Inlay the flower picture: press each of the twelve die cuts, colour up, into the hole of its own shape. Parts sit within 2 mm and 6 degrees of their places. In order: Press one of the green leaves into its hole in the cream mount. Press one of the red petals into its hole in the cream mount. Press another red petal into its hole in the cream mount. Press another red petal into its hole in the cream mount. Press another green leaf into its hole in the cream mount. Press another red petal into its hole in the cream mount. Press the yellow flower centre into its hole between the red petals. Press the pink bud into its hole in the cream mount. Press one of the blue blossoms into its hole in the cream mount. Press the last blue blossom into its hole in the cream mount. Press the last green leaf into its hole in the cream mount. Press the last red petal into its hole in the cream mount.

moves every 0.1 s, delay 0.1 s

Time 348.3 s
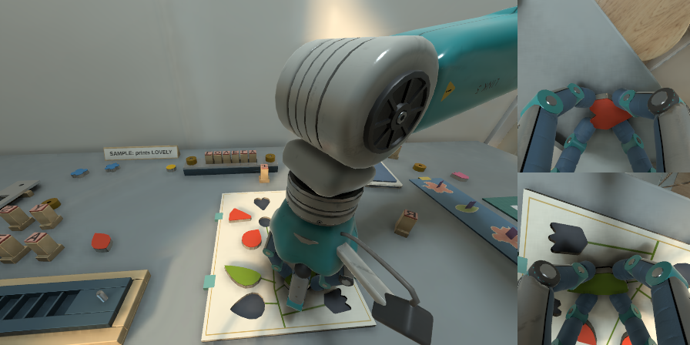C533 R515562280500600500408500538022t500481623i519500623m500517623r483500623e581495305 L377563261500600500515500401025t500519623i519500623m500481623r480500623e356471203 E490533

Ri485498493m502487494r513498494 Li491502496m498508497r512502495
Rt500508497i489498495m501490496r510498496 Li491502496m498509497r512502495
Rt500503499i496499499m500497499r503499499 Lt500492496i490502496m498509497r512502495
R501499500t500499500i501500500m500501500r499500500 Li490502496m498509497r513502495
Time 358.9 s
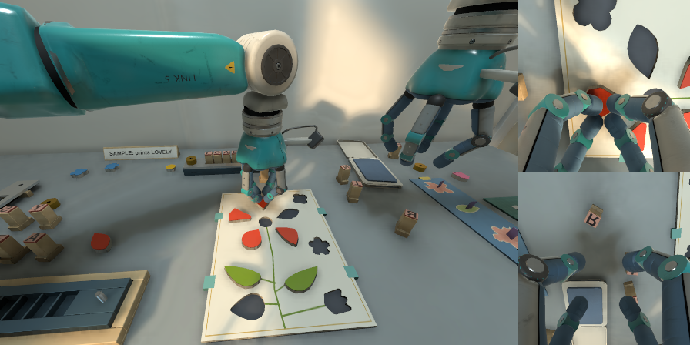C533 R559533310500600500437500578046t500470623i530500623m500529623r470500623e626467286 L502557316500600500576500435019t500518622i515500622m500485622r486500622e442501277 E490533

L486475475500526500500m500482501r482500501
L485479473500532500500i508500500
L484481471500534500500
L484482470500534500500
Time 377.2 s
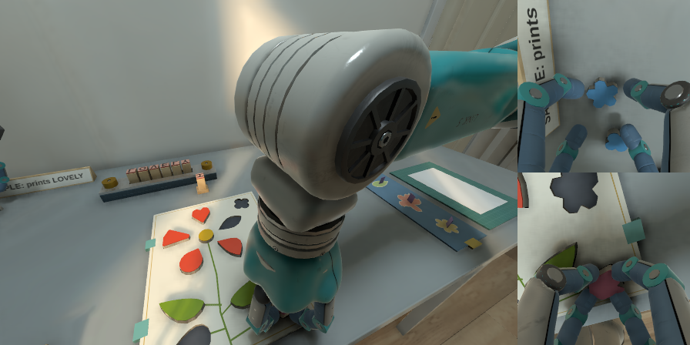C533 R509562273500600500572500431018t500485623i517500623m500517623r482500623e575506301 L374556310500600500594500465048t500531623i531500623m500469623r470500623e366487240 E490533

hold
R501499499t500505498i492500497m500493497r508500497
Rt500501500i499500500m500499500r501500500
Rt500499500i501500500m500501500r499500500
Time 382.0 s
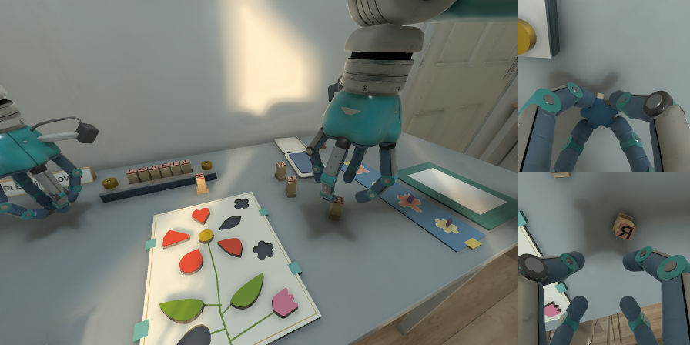C533 R534540307499600500572500431047t500470624i530500623m500530624r470500623e606483300 L425554303500600500594500467025t500516623i520500622m500477623r482500623e375492251 E490533

R531482542500500499500 L561499489500499500500i488499494m499516493r514499493
R528484538 L561499490500499500500i488499494m499516493r514499493
R522487529 L562499490i488498494m499516493r514498493
R514491517 L562499489500499500500i489498495m499516493r514498493
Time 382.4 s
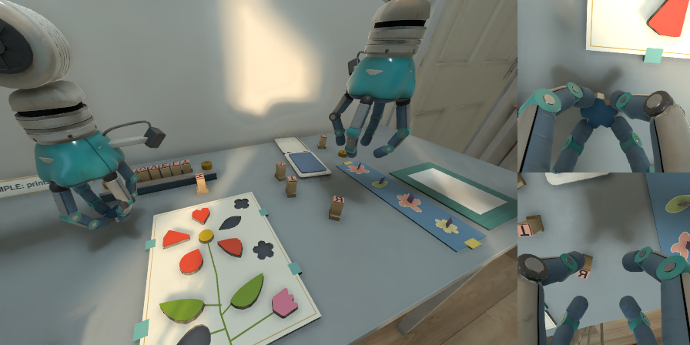C533 R546534324500600499572500431047t500470624i530500623m500530624r470500623e613477297 L452554299500600500595500468025t500516623i519500622m500477623r482500623e389498263 E490533

R506495506 L561499489500498500500i489498495m499516493r514498493e545514523
R501498501 L561499489i489498495m499516493r514498493e549513520
L561499490i489498495m499516493r514498493e551509518
L562500490500499500500i489498495m499516493r514498493e553507515
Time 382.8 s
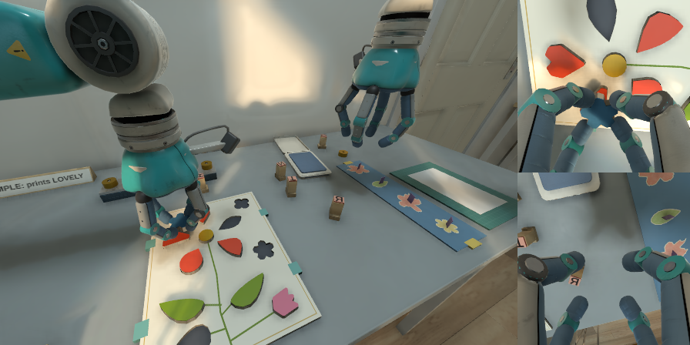C533 R548533326500600500572500431047t500470624i530500623m500530624r470500623e613476296 L479554294500600500595500469025t500516623i519500622m500477623r482500623e410503272 E490533

L562502489i489498495m499516493r514498493
L553505490i489498495m499516493r514498493
L538509493i489498495m499516493r514498493
L521509496500499499500i489498495m499516493r514498493
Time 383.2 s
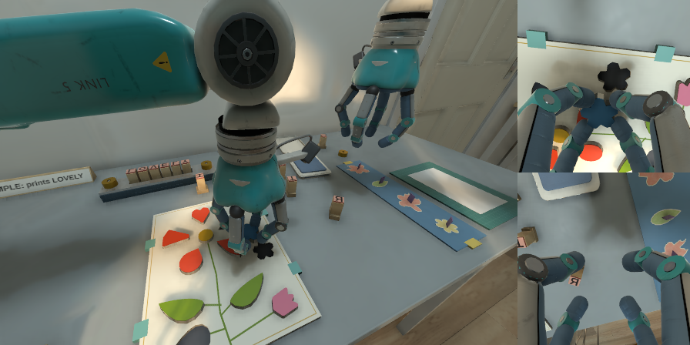C533 R548533325500600500572500431047t500470624i530500623m500530624r470500623e613476296 L501556291499600500595501470025t500516623i519500622m500477623r482500623e431504276 E490533

L509504498i489498495m499516493r514498493
Li489498495m499516493r514498493
Li489498495m499516493r514498493
L499499499i489498495m499516493r514498493
Li489498495m499516493r514498493
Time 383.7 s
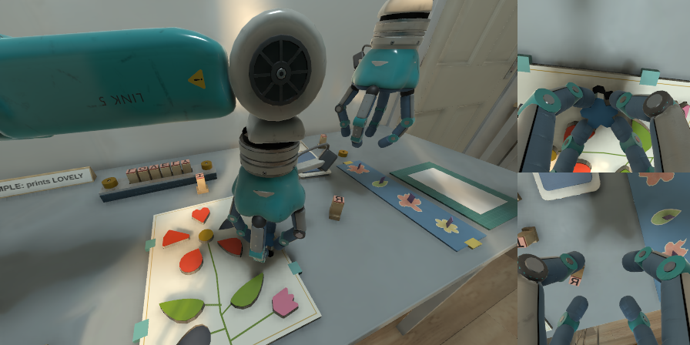C533 R548533325500600500572500431047t500470624i530500623m500530624r470500623e613476296 L504558290500600500596500471025t500516623i519500622m500477623r482500623e433505275 E490533

Li489498495m499516493r514498493
L500499498i489498495m499516493r514498493
Li489498495m499516493r514498493
L499499499i489498495m499516493r514498493
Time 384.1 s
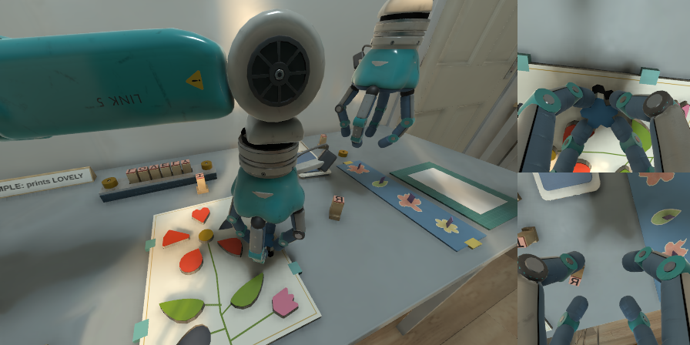C533 R548533325500600500572500431047t500470624i530500623m500530624r470500623e613476296 L504558290500600500596500471025t500516623i519500622m500477623r482500623e432505275 E490533

Li489498495m499516493r514498493
Li489498495m499516493r514498493
L501499499i489498495m499516493r514498493
L501502499500499500500i489498495m498516493r514498493
L501504500i489498495m498516493r514498493
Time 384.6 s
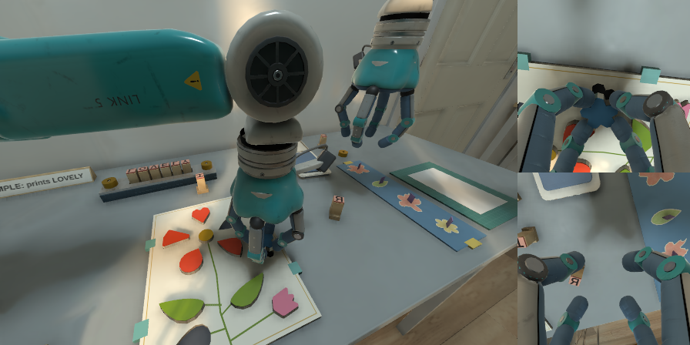C533 R548533325500600500572500431047t500470624i530500623m500530624r470500623e613476296 L504558290500600500596500471025t500516623i519500622m500477623r482500623e432505275 E490533

L500505500500499500500i489498495m498516493r514498493
L500505500i489498495m498516493r514498493
L500504499i489498495m498516493r514498493
L500503499i489498495m498516493r514498493
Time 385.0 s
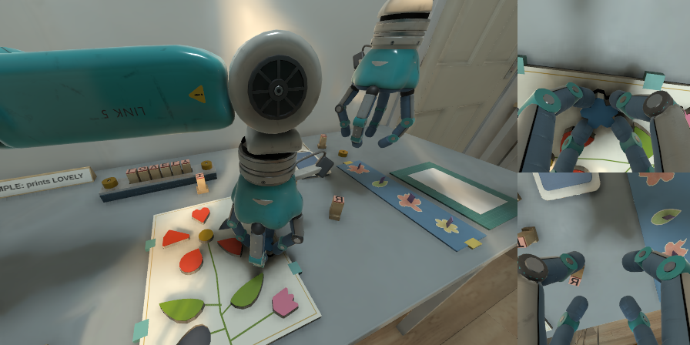C533 R548533325500600500572500431047t500470624i530500623m500530624r470500623e613476296 L504561290500600500596500472025t500516623i519500622m500477623r482500623e433507275 E490533

Li489498495m498516493r514498493
Li489498495m498516493r514498493
Li489498495m498516493r514498493
Li489498495m498516493r514498493
Lt500492497i492498497m499512495r511498495
L500499499t500497499i497499499m500504499r504499499
Lt500501500i501500500m500499500r499500500
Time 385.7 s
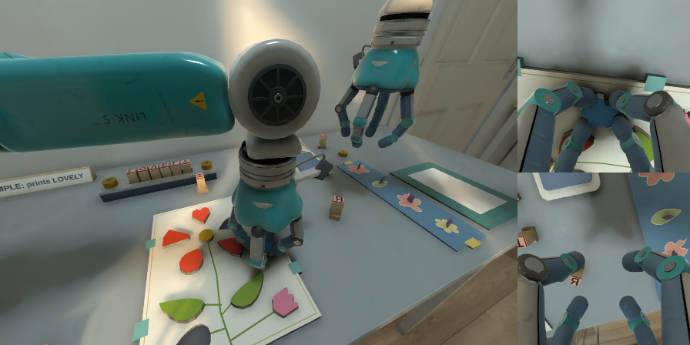C533 R548533325500600500572500431047t500470624i530500623m500530624r470500623e613476296 L504561290500600500596500472026t500516623i520500622m500477623r482500623e433507275 E490533

Lt500502500i502500500m500498500r498500500
L500499500t500503500i503500500m500497500r497500500
Lt500504500i504500500m500496500r496500500
L500497499t500509500i504500500m500495500r494500500
L500491499t500509499i502500500m500495500
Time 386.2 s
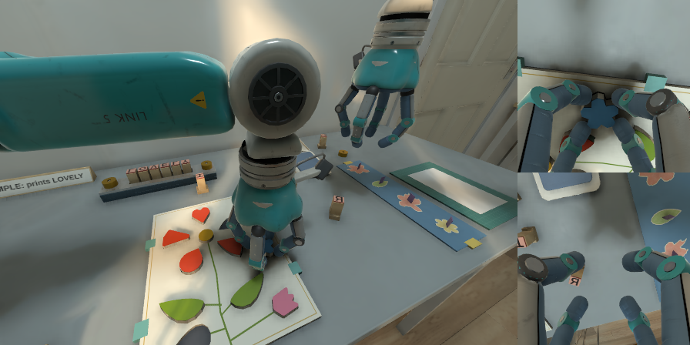C533 R548533325500600500572500431047t500470624i530500623m500530624r470500623e613476296 L504561290500600500596500472034t500520623i524500623m500473623r478500623e433507275 E490533

L500486499t500504499m500499500r497500500
L501489499m500503500r499500500
Lt500499500m500505500
hold
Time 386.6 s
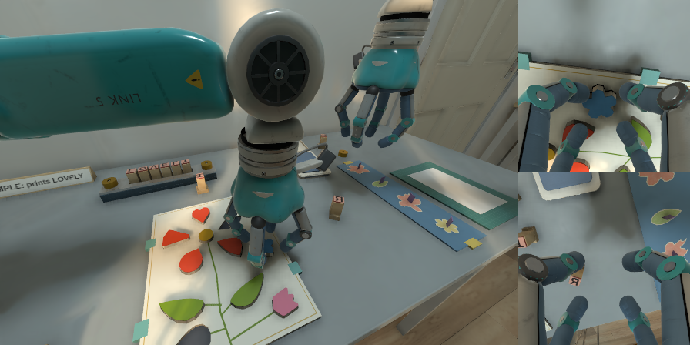C533 R548533325500600500572500431047t500470624i530500623m500530624r470500623e613476296 L504558290500600500596500473042t500526623i525500623m500471623r474500623e432505276 E490533

Lm500502500
L499499500t500497500i497500500m500504500r504500500
L498499501t500489500i489500500m500511500r512500500
L498498501m500512500r512500500
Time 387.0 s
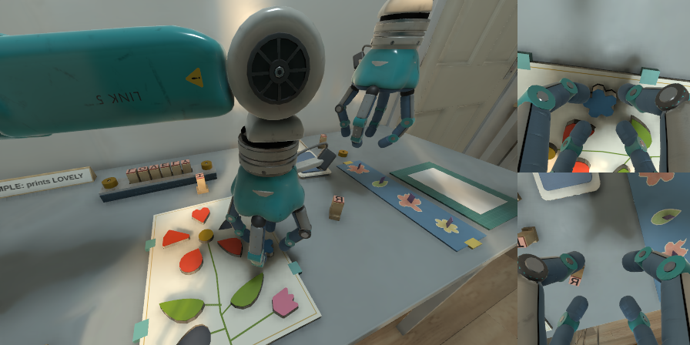C533 R548533325500600500572500431047t500470624i530500623m500530624r470500623e613476296 L503558290500600500596500472034t500524623i524500623m500476623r476500623e432505276 E490533

L499498501t500489500i489500500m500512500r512500500
Lt500498499i496500499m500504498r505500498
Lt500495497i491500496m500509495r510500495
Lt500498500i498500500m500502500r501500500
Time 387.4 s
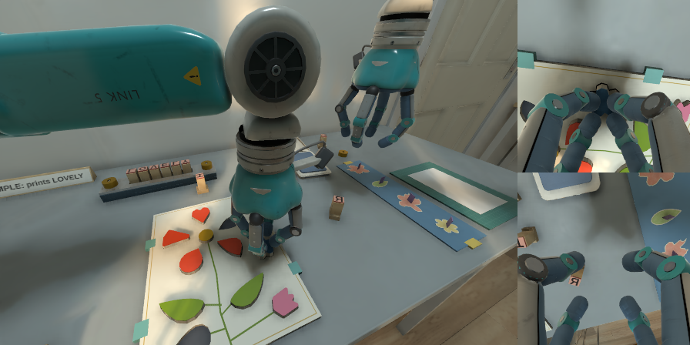C533 R548533325500600500572500431047t500470624i530500623m500530624r470500623e613476296 L503557291500600500596500472011t500513622i512500622m500489621r489500622e432505276 E490533

L500501499t500497500i496500499m500505499r505500499
L500504499t500495498i493500496m500508496r508500496
L500507499t500499501i500500501m500500501r500500501
L500509499t500500501i500500501m500500501r501500500
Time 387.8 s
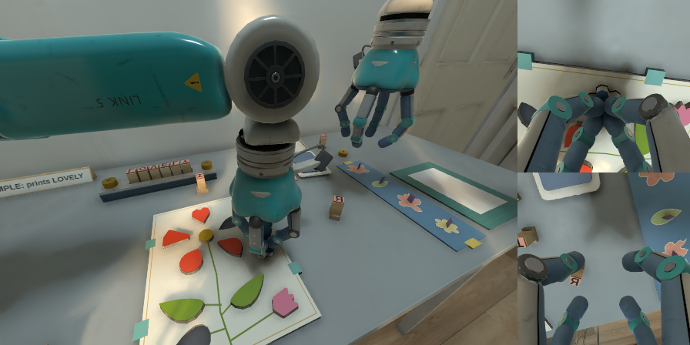C533 R548533325500600500572500431047t500470624i530500623m500530624r470500623e613476296 L503559291500600500596500472003t500509621i508500620m500492621r493500621e432505275 E490533

L500508499t500500501i499500500m500501500
L500508499t500496498i492500496m500508496r508500496
Lt500493496i488500493m500513493r513500493
hold
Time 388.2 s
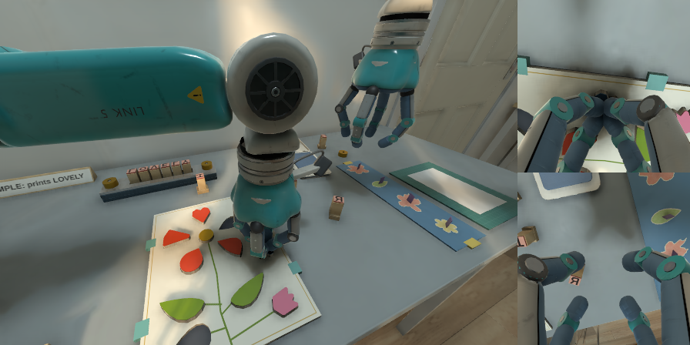C533 R548533325500600500572500431047t500470624i530500623m500530624r470500623e613476297 L503561291501600500596499472001t500508621i507500621m500493621r494500621e432506275 E490533

Lm500511494r511500494
hold
L498504499r510500494
L494493500t500500499i497500497m500503497r503500497e496501500
L486482500500499501500t500511502i510500501m500490501r490500501
L468479501500498500500t500518502i519500502m500481502r481500502
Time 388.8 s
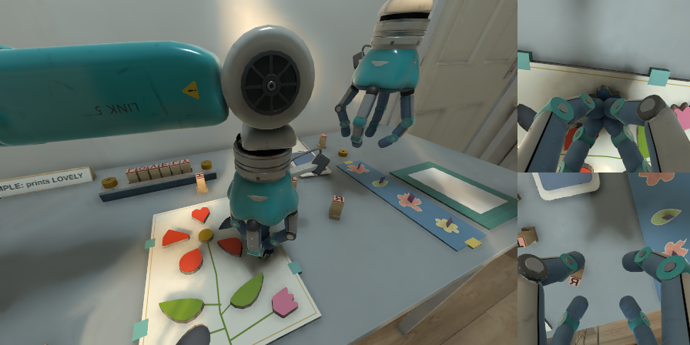C533 R548533325500600500572500431047t500470624i530500623m500530624r470500623e613476296 L501557291500600500596500473006t500510621i508500620m500491620r492500620e430505275 E490533

L449485503500497500500t500516502i518500503m500482503r481500503
L440493503500495500500
L438497504500494500500
L439498503500494501500e448498479
